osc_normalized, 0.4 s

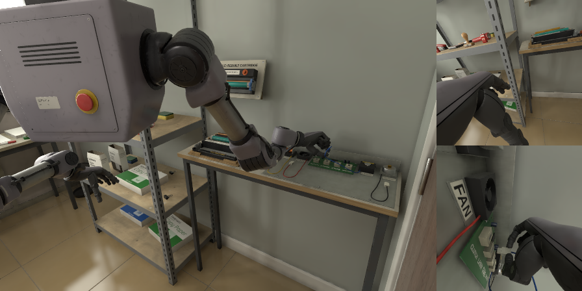R 501 -650 52, -34 -79 -50, 86 -48 17, 2, tips 15 34 108, 22 58 109, 5 45 62, -12 43 56, -28 40 50. L 222 217 13, 9 -37 -92, -100 -7 -7, 96, tips 15 12 123, 26 -105 124, 5 -106 125, -16 -106 122, -40 -102 103. Base. Camera -498 -387 503, 91 19 -38, 18 -98 -7

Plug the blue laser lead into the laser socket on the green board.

[0.001, 0.002, -0.010, -0.003, 0.004, 0.003, 1.00, 0.000, 0.000, 0.000, 0.000, 0.000, 0.000, 0.000, 0.000, 0.000, 0.000, 0.000, 0.000, 0.000, 0.000, 0.000, 0.000, 0.000, 0.000, 0.000, 0.000, 0.000, -1.00, 0.000, 0.000, 0.000, 0.000, 0.000, 0.000, 0.000, 0.000, 0.000, 0.000, 0.000, 0.000, 0.000, 0.000, 0.000, 0.000, 0.000, 0.000]
